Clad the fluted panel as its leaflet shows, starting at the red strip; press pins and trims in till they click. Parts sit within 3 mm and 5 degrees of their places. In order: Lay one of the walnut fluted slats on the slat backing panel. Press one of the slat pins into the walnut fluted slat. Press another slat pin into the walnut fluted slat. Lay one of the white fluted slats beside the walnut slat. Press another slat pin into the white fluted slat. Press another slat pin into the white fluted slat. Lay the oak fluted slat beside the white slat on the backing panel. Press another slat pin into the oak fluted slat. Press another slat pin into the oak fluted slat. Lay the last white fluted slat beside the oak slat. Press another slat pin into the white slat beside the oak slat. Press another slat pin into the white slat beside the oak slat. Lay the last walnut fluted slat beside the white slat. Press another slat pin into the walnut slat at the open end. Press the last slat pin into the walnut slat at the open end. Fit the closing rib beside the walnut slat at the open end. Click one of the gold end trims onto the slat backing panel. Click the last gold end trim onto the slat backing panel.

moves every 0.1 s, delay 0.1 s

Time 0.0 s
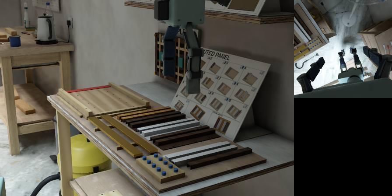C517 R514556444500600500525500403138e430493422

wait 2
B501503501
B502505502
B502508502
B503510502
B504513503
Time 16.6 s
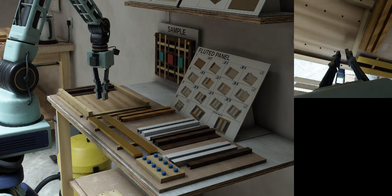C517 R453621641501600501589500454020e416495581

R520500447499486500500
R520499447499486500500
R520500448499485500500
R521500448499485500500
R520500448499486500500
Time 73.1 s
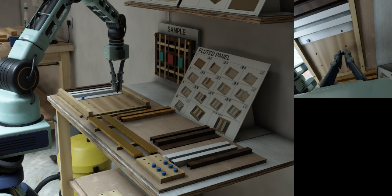C517 R463621686500600499587501549010e429519616

R490509537501499500500
R493510524
R496509512
R499506504
hold
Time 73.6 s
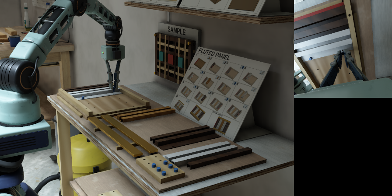C517 R459625700500600499587501550010e428527624

hold
R500500500
hold
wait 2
R499502499
R499504499501501499500
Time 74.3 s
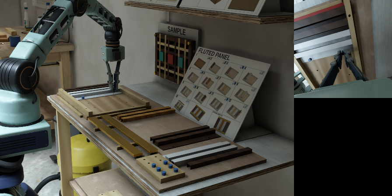C517 R459626700500600500587500550010e428527624

R499504500
R499504500
R500505500
R501506500
R501504500
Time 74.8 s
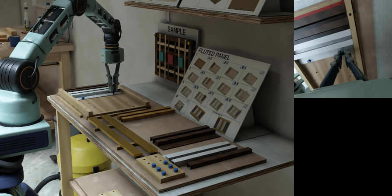C517 R459628700500600501587499549010e428527624

hold
hold
R500507500
R500511500
R500513500
R501514500
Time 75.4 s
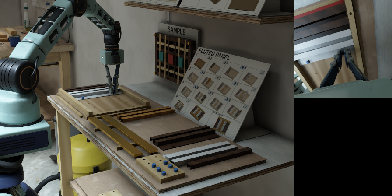C517 R459630700501600501587499549010e428528624

hold
hold
R500504500
R500498500
R500497500
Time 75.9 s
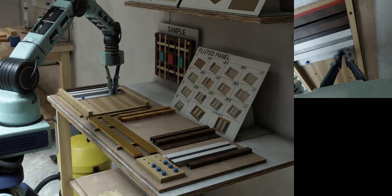C517 R459631700500600501587499549010e428528624

hold
hold
R500497500500500500510
hold
hold
hold
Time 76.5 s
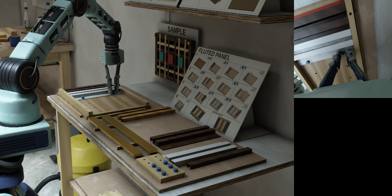C517 R459630700500600501587499549021e428528624

R500497500
R501488499
R505482492500501500500
R512480478500503500500
R516484469500508500540
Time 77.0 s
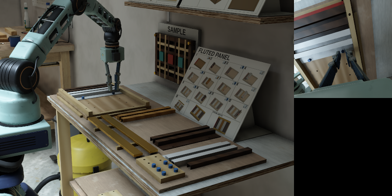C517 R460626699501600501587499549021e428525622

R516491470500514500540
R514497474499517501540
R513500476499518501540
R513499476500519500500
R512500476500519500500
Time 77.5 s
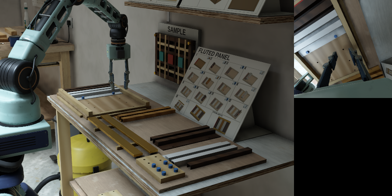C517 R468621684500600501597500526055e429516613

R513500477499519500500
R514500476499520500500
R512500476500519500500
R512500476500519500500
R513500477499518500500
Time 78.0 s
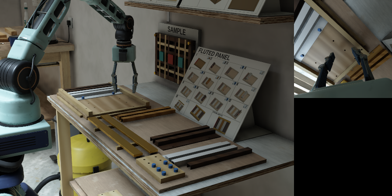C517 R474621671500600501599500489068e428512607

R513500476499519500500
R513500476500519500500
R513499476500519500500e497495494
R513500477500518500500
R512500477500518500500
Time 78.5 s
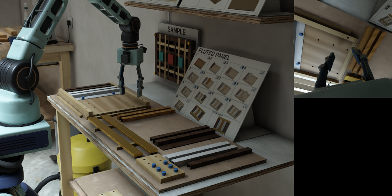C517 R482621657500600500588500452068e428508602

R513500476500519500500
R513501476499519500500
R513501477499518500500
R512501476500519500500
R513502475500518500500
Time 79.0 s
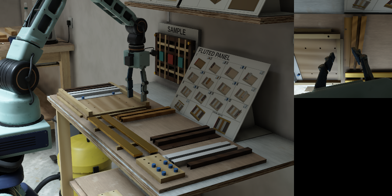C517 R488621645500600500568500427068e428507599

R514505473500515500500
R513507477500510500500
R509508484500505500500
R504507492
R501504498
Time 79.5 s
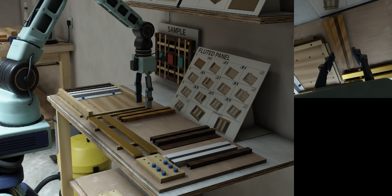C517 R494625632500600500549500413068e431506596

R500501500
hold
hold
hold
R500507500
R500514500
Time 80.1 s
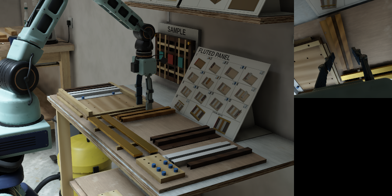C517 R495626632500600500549500413068e431507596

R500518500499500499500
R500517500
R499513500
R500508500
R500504500
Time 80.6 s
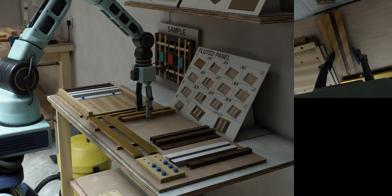C517 R495634632501600499549499413068e434509599

hold
hold
R500500500500500500472
hold
hold
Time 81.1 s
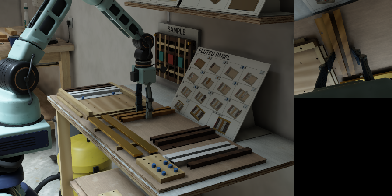C517 R495634632501600499549499413057e434510599

hold
hold
hold
hold
hold
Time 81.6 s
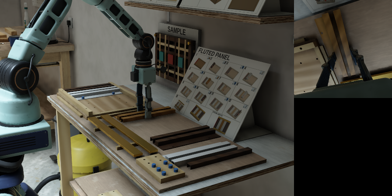C517 R495634632501600499549499413053e434510599

R500494500
R500488500
R500482500
R499479501
R494476507
R489477514500498500500
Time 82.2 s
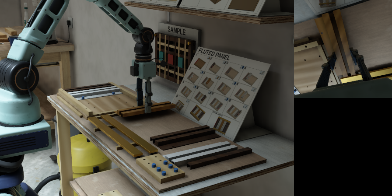C517 R494626633501600499549499413053e430506596

R487484516500492500500
R488492514500485500500
R490497512501482500500
R491498511501482500500
R492499510501482500500
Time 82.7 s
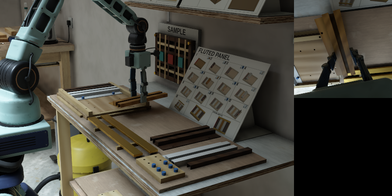C517 R488620640501600500567499426053e427504595

R492499511500481500500
R492499510500481500500
R491499510500481500500
R491499510501482500500
R491499510501481500500
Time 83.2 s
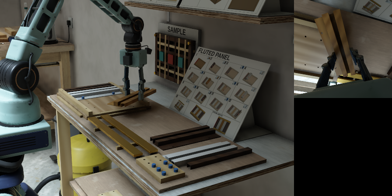C517 R484620645501600501587499451053e427504595

R491500510500481500500
R492500510500482500500
R492500511500482501500
R492500510501481501500
R492500510501481500500
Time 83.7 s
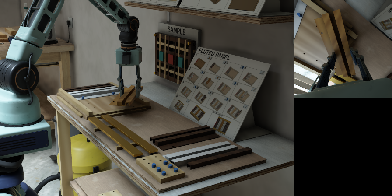C517 R479620652500600501599500488053e427505596

R491499510501482500500
R491499511500482500500
R491500511500481500500
R491500510501482500500
R491499510501481500500
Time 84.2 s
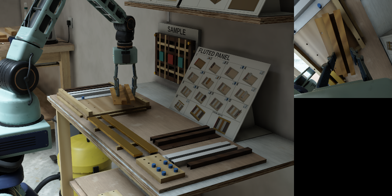C517 R475620657500600502598500520053e428505596

R492499510500481500500
R492500510500482500500
R491500510501482501500
R492499510501482501500e500502505
R492500510500481500500e500503506
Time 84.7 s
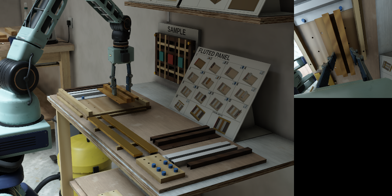C517 R470620662499600503585499553053e429506597

R491500511500481500500
R491500510500481500500
R491499510501481501500
R491500510500481501500
R492500510500482500500
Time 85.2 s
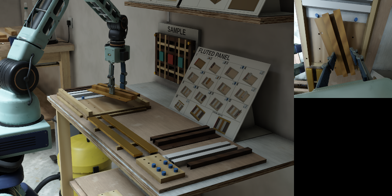C517 R465620668498600503561499579053e430508599

R491500511500482500500
R491499511501481500500
R491500510501481501500
R492500510500481501500
R492500510500481500500
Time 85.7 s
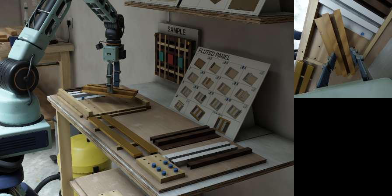C517 R460620674496600502526499596053e432510602

R491500510500482500500
R491499510500482501500
R492500510500481501500
R491500511500481500500
R491500510500482500500
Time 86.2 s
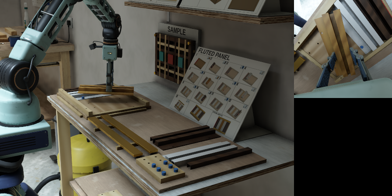C517 R456620680495600500491500600053e434513605

R491500510500482500500
R493501509500483501500
R495501506500489501500
hold
hold
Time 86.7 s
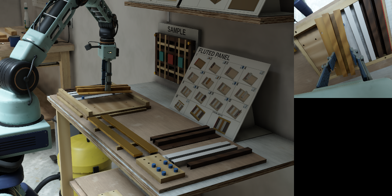C517 R452620684495600498464500593053e435516608

hold
R495500505500492500500
R491501510500486500500
R490504512500489500500
R492505509500495500500
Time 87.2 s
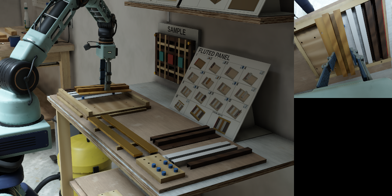C517 R450621687495600498453500588053e435518610

R496503505
hold
hold
hold
hold
